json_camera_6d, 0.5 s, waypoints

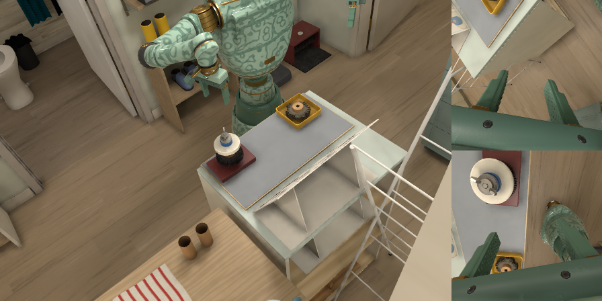R -33 -188 1399, 16 64 75, -80 -36 48, 80. L 498 -503 1596, -2 93 37, 35 -34 87, 52. Base. Camera 2113, -15 -63 -76
{"right": {"position": [-0.033, -0.188, 1.399], "rotation": [-0.577, 0.681, -0.450, -0.800, -0.361, 0.480], "gripper": 0.080}, "left": {"position": [0.498, -0.503, 1.596], "rotation": [-0.938, -0.142, 0.316, 0.346, -0.340, 0.875], "gripper": 0.052}, "base": [0.000, 0.000, 0.000]}

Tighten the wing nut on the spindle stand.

{"done": true}
